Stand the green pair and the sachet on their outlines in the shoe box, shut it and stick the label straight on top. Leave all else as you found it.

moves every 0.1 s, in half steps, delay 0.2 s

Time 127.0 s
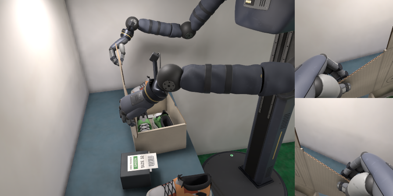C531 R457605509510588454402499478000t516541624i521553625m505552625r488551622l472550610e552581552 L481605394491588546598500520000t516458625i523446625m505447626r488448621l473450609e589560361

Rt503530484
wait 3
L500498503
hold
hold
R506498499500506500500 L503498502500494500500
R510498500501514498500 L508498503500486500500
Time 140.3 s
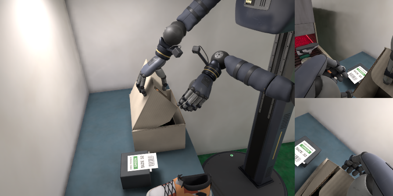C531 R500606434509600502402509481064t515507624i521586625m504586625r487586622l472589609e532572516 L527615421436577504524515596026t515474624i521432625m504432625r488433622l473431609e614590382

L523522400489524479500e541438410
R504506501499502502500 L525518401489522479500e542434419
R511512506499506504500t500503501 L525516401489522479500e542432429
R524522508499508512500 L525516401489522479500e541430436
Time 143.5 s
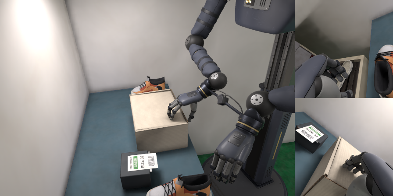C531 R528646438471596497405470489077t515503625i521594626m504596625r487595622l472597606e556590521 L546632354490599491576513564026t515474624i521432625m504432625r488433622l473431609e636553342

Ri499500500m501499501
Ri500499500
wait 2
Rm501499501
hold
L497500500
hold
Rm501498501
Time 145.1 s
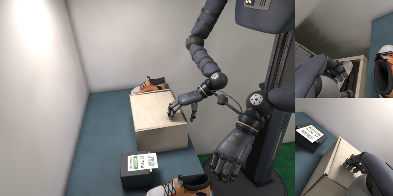C531 R528645438471596497405471489082t515498625i521596625m505595626r487596622l472597606e555590522 L546632354490599492576513564026t515474624i521432625m504432625r488433622l473431609e635553342

R502422524499500512500e482488524
R500420533497500518500m499501500e483488532
R493420540495500524500e482486537
R484418538496500522500e479484534
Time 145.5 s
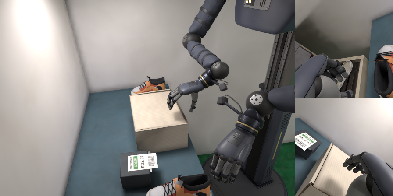C531 R528630442465593496407464489083t515498625i521596625m504595625r487596622l472597606e551588527 L546632354490599492576513564026t515474624i521432625m504432625r488433622l473431609e635553342

R479418534497500518500t500503500i500495500m500496500r500496500l500497501
R481422531498500516500t500510500i500487500m500488500r500488500l500489503e494492531
R484432531501500516500t500510500i500487500m500488500r500488500l500491503e513502530
R491454526502500514500t500510499i500487500m500488500r500488500l500489501e516506525
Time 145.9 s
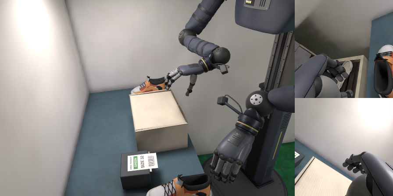C531 R524611450451587493414450490078t515500625i521593625m504593625r487594622l472595607e548585535 L546632354490599492576513564026t515474624i521432625m504432625r488433622l473431609e635553342

R495474516500500510500t500509499i500488500m500488500r500488500l500487500e514504515
R498488506t500510500i500488500m500488500r500488500l500489500
Rt500511500i500488500m500488500r500488500l500488500
Rt500510500i500488500m500488500r500488500l500488500
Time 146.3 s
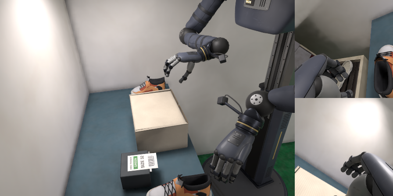C531 R522602455444582493418443490048t515513624i521575625m504577625r487577622l472578609e550585539 L546632354490599491576513564026t515474624i521432625m504432625r488433622l473431609e635553342

Rt500510500i500490500m500488500r500489500l500488500
Rt500510500i500495500m500495500r500494500l500494500
Rt500510500i500497500m500496500r500496500l501497500
Rt500503499i500496499m500497499 B501500498
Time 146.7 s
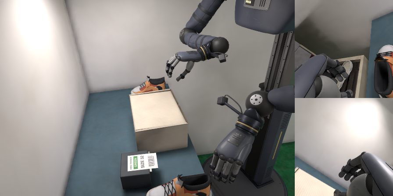C531 R522602454444582493418443490021t515525624i521561625m504562626r487562622l472564609e550585539 L546632354490599492576513564026t515474624i521432625m504432625r488433622l473431609e635553342

Rt501512496i499491497m500494498 B506500489
Rt500502500i500499500m500499500 B515500473
R494502501t500510497i500497499m500498499 L494502501500502500500 B524499455
R489504502500502500500t499497502i500505502m500502501 L489502502 B531498442
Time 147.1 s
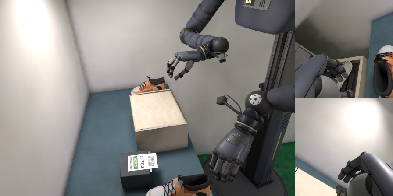C531 R521601456443582494418443492005t516536622i521555624m504557624r487560622l473562609e550585540 L542632355489599492577513563026t515474624i521432625m504432625r488433622l473431609e628553341

R489504504t500501500i499500500m501500500 B535498437
Rt501507498i500496499m500498500 B535498438
Rt500497501i500502500m500501500 B531498443
R507498500 B525499455
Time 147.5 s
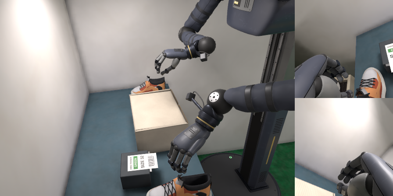C531 R504602472443582505418443507005t515537623i520557625m505558625r487560622l473562609e549586550 L508632369488599494587513548026t515474624i521432625m504432625r488433622l473431609e589553339

Rm500503501 B516499472
L507498498 B507500488
R506498495 L508498496
hold
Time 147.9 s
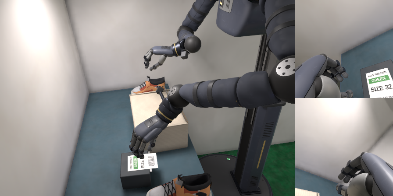C531 R496602485444582511419443517010t515535624i521559625m504559625r487560622l473562609e550586555 L487632382488599495592513537026t515474624i521432625m504432625r488433622l473431609e568553342

hold
R499500502500498500500
hold
R496500502
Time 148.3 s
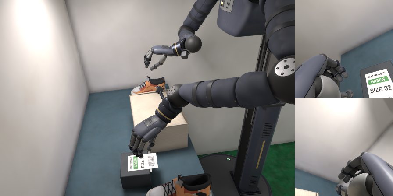C531 R497602484444582511420443516010t515534624i521559625m504560625r487560622l473562609e549586555 L488632381487599495592513537026t515474624i521432625m504432625r488433622l473431609e569553341

L500500500
hold
hold
L502498501499502504500t500502500i500498500m500498500r500498500l500497500
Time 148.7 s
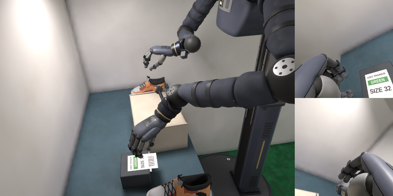C531 R496602484444582511419443516010t515534624i521559625m504560625r487560622l473562609e549585555 L488632381488599495592513537026t515474624i521432625m504432625r488433622l473431609e569553341

L505498504496504512500
L514500508493506520500l500498500
L524504511492508524500
L529510515491510528500
